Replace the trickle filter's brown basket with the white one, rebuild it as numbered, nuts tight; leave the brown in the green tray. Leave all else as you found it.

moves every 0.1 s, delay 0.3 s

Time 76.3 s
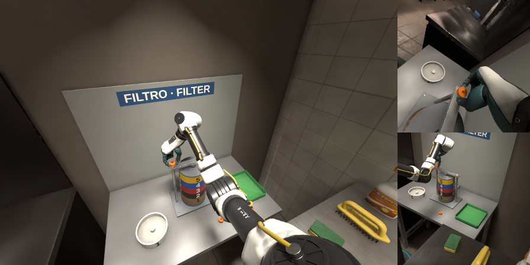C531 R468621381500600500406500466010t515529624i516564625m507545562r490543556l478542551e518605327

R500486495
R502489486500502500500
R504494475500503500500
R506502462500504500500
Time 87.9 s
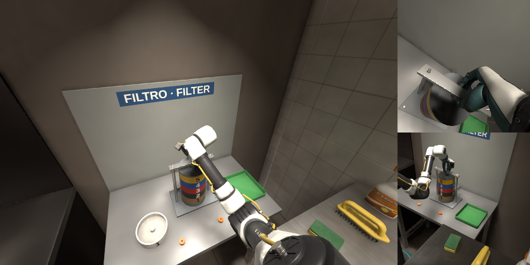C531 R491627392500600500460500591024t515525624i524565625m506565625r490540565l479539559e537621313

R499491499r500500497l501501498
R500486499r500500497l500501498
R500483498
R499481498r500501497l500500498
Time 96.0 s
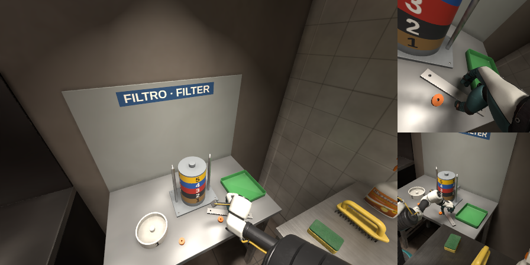C531 R536683365500600500508500600045t515517624i523577625m507577625r490540566l479539560e582620276

R467457495500492500500
R468457493500492500500
R469456492500493500500
R470455492499493500500
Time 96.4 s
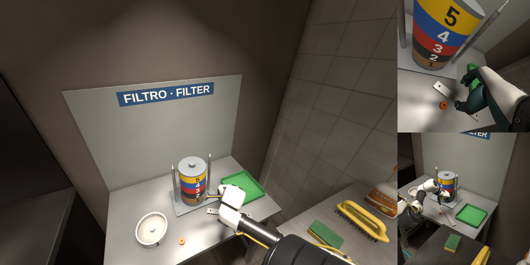C531 R524665363500600501498499600045t515517624i523577625m507577625r490540566l479539560e581620280

R471455494499494500500
R471455498500493500500
R471456504500492500500
R471458512500491499500
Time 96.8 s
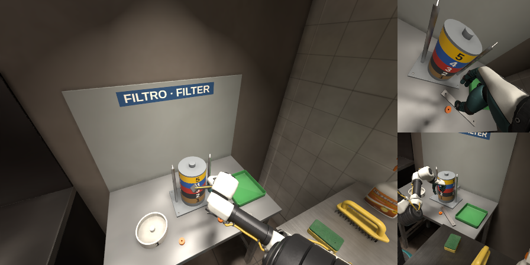C531 R512646360500600500487500599045t515517624i523577625m507577625r490540566l479539560e573624286

R472464521500490499500
R474471531500489500500
R479478540500488500500
R483484545500488500500
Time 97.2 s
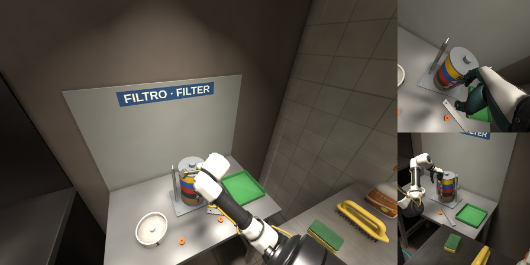C531 R500629365500600501474500597045t515517624i523577625m507577625r490540566l479539560e553629297

R486490544500489501500
R489495538500491501500
R492500528501494500500
R496504515501496500500
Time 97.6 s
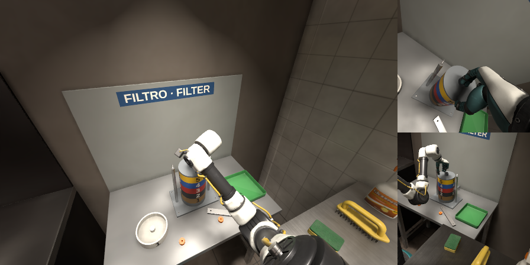C531 R493622383500600500458501591045t515517624i523577625m507577625r490540566l479539560e543622311

R498505506
hold
hold
R500499498
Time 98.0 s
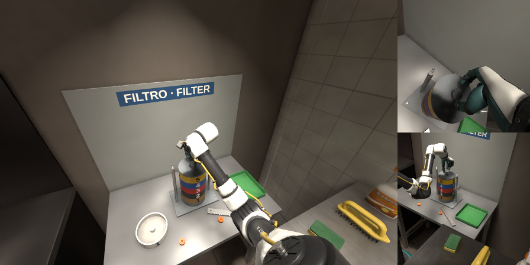C531 R491624391500600500452501587045t515517624i523577625m507577625r490540566l479539560e539619315

hold
hold
hold
hold
hold
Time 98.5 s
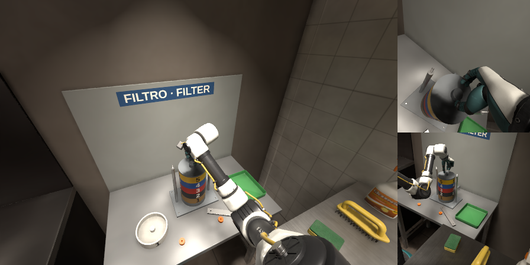C531 R491624391500600500452500588045t515517624i523577625m507577625r490540566l479539560e539620314

R500497498
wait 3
R501505499
R502512499
R502515499
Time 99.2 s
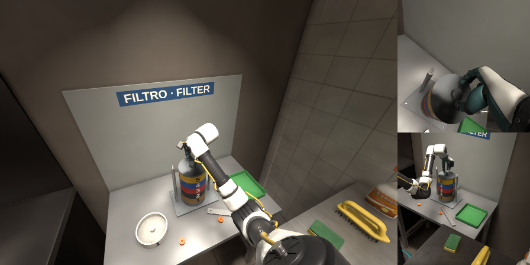C531 R491624391500600500452500588045t515517624i523577625m507577625r490540566l479539560e539619315

R500513499t500507500i500494500m500494500
R499508499t500513500i500488500m500488500
R499503499t500512500i500488500m500488500
Rt500502499i500499499m499499499
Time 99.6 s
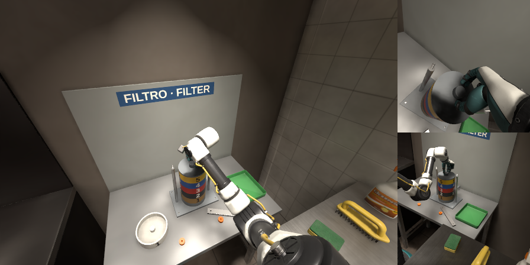C531 R491630391500600500452500588042t515518625i523575625m507576625r490540566l479539560e541621312

Rt501507498i499498499m499500499r500500498l500501498
Rt501514496i499495498m499497498r500500497l500500497
Rt501515496i499493498m500494498r500500497l501500497
Rt501515496i499491498m500492498r500500497l501500497
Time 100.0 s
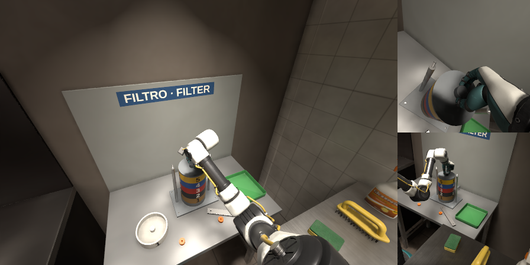C531 R491631391500600500452500588029t515525624i524569625m506569625r490540565l479539559e541622312

R500496499r500500497
R500493498i499491498r500500497l500500498
R499487498t501515496r500500497l500500498
R499480499l500501498
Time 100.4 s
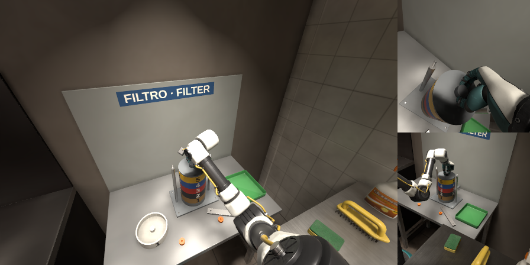C531 R492631391500600500452500588026t515527624i523569625m506568625r490540561l479539555e541622312

R497468500i499491498r500501497l500501498
R494460502
R487459505
R481465509500501500500t502515496m500496498r499501499l500501499
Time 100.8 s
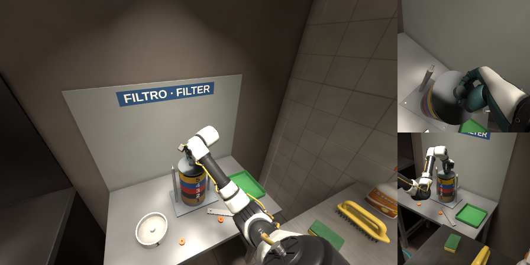C531 R491624391500600500452500588026t515527624i524569625m506566625r490540558l479540553e540619315

R473476514500502500500
R466485517501503500500
R459494519i498490498r500502499
R455500519501502500500
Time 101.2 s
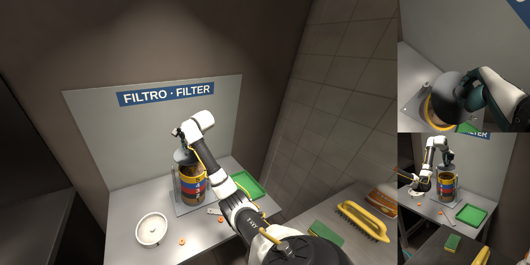C531 R484610396500600500453500588025t514527624i524569625m506566624r490542557l478541551e524613321

R454508514
R455516507501501500500
R460525497501501500500
R465532489
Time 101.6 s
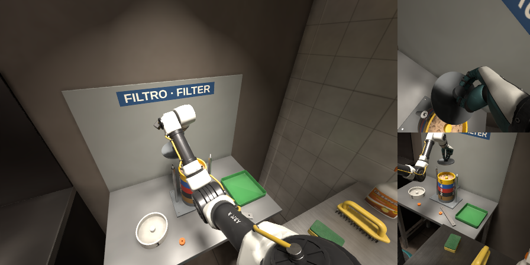C531 R465611404500600500456500590025t514527624i524569626m506566624r490543556l478541551e503605322

R472538483500502500500
R476541478
R480542476501501500500
R483544475
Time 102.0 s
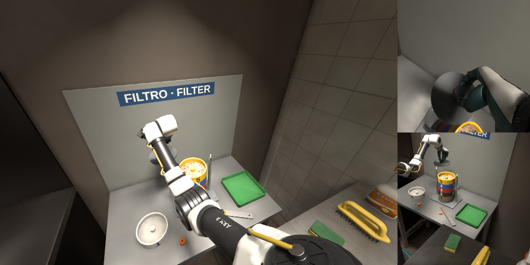C531 R450624401500600500457500590025t514527624i524569626m506566624r490543556l478541551e494608314

R486544476500501500500
R488545477
R490546478
R492547480501501500500
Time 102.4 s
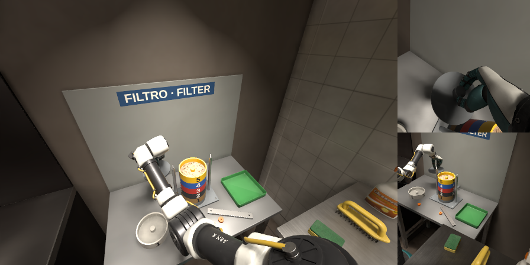C531 R443644392500600500458500591025t514527624i524569626m506566624r490543556l478541551e492617303

R494548483
R495548486
R496546490
R498542493
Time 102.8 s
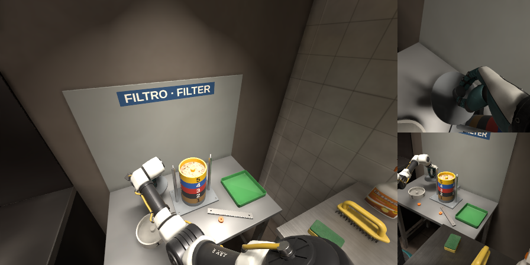C531 R439665384501600501459500591025t514527624i524569626m506566624r490543556l478541551e492623294

R500530497
R500519498
R500507499
hold
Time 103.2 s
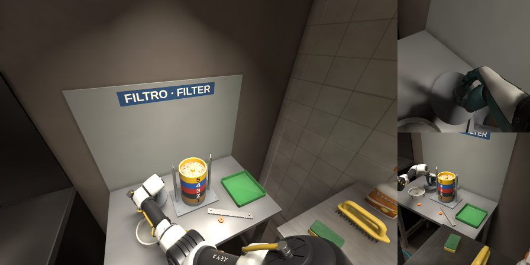C531 R438683381501600500459500591025t514527624i524569626m506566624r490543556l478541551e492624293

hold
hold
hold
R500496499499500502500
R501494499498500504500
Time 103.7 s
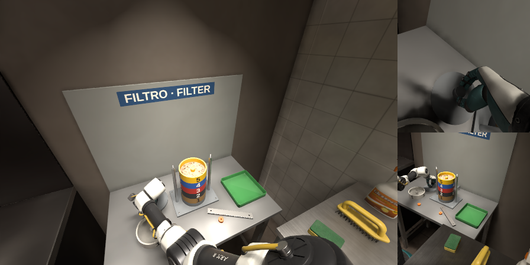C531 R438686381500600501459500591025t514527624i524569626m506566624r490543556l478541551e492623293

R502493499498500505500
R502493499498500505500t503515496i498489497m501497499
R501493500498500505500
R501493500498500504500
hold
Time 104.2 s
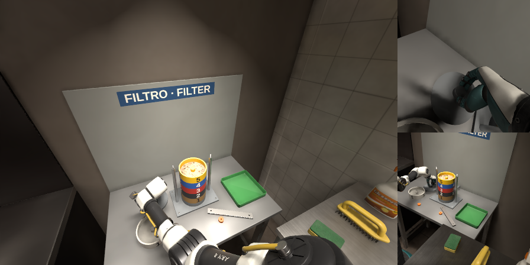C531 R439684381495600498460500591025t514527624i524569626m506566624r490543556l478541551e495625293

hold
hold
hold
hold
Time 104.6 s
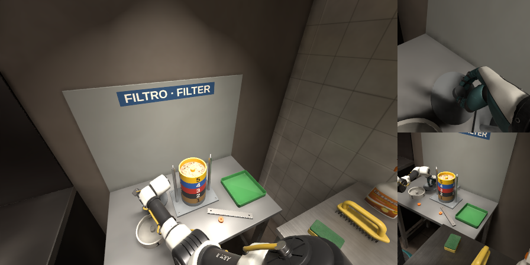C531 R439683381490599496460500591026t515527624i523569625m507566624r490543556l478541551e496625294

R500502499
R501507499
R501508499
R500505499
